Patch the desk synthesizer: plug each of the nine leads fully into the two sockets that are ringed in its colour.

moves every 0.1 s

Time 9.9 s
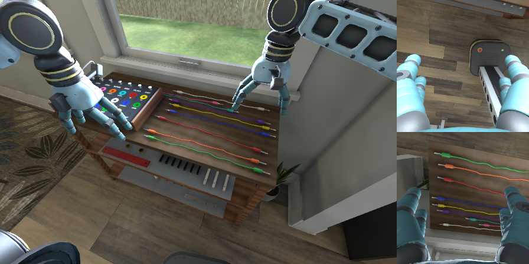C548 R541575343500600500402500518112t519434631i519566631m481566631r481434631e588533283 L437576321500600500598500482112t519566631i519434631m481434631r481566631e380539273

R501499499t500501500i500499500m500499500r500501500 L501499499t500499500i500501500m500501500r500499500
R501495499t500512500i500488500m500488500r500512500 L501496499t500488500i500512500m500512500r500488500
R501487498 L501491498
R501485498t500511500i500489500m500489500r500511500 L501487498t500489500i500511500m500511500r500489500
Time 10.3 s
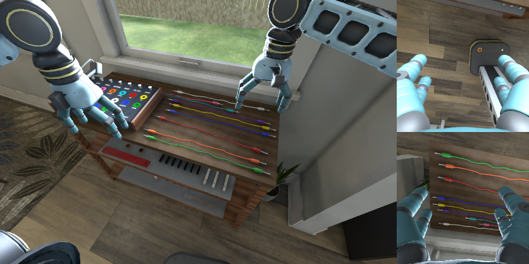C549 R541573343500600500402500518095t519445631i519556632m481556632r481444632e587532283 L437575321500600500598500482095t519555631i519444631m481444631r481556631e380539273

Rt500510499i500490499m500490499r500510499 L500485498t500489500i500511500m500511500r500489500
Rt500511500i500490500m500490500r500510500 L500487499t500489500i500511500m500511500r500489500
Rt500511500i500489500m500489500r500511500 Lt500489500i500511500m500511500r500489500
Rt500512500i500489500m500489500r500511500 L501496499t500489500i500511500m500511500r500489500
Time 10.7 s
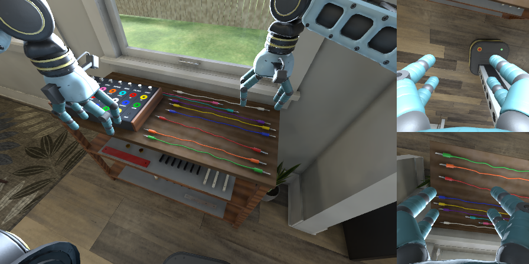C548 R541571343500600500402500518071t519457631i519545631m481545631r481455631e587531283 L437571321500600500598500482071t519543631i519455631m481455631r481545631e381537273

Rt500512500i500489500m500489500r500511500 Lt500489500i500511500m500511500r500489500
Rt500512500i500489500m500489500r500511500 Lt500489500i500511500m500511500r500489500
Rt500512500i500489500m500489500r500511500 Lt500488500i500511500m500511500r500489500
Rt500512500i500488500m500488500r500512500 Lt500488500i500512500m500512500r500488500
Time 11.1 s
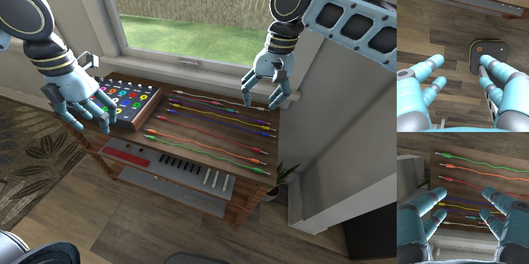C548 R541571343500600500402500518044t519472631i519532632m481532632r481468632e587531283 L437571321500600500598500482045t519529632i519468632m481468632r481532632e381537273

Rt500511500i500488500m500488500r500512500 Lt500488500i500512500m500512500r500488500
R501499498t500506500i500488500m500488500r500512500 L501499498t500494499i500512499m500512499r500488499
Rt500504500i500494500m500494500r500506500 Lt500495499i500506499m500506499r500494499
Ri500498499m500498499r500502499
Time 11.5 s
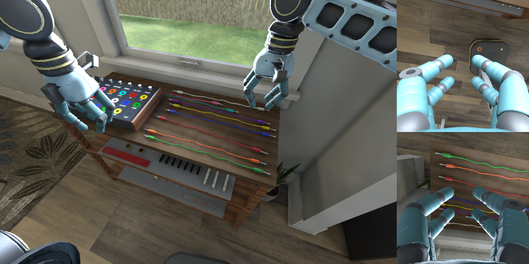C548 R542571343500600500402500518024t519481631i519521632m481521632r481479632e587531283 L437571321500600500598500482025t519520631i519479631m481479631r481521631e381537273

Rt500507498i500491497m500491497r500509497 Lt500492498i500511497m500511497r500489497
Rt500501500i500497500m500497500r500503500 Lt500500501i500501500m500501500r500499500
Rt500499500 Lt500493498i500513496m500513496r500487496
Ri500502501m500502501r500498501 Lt500503501i500498501m500498501r500502501
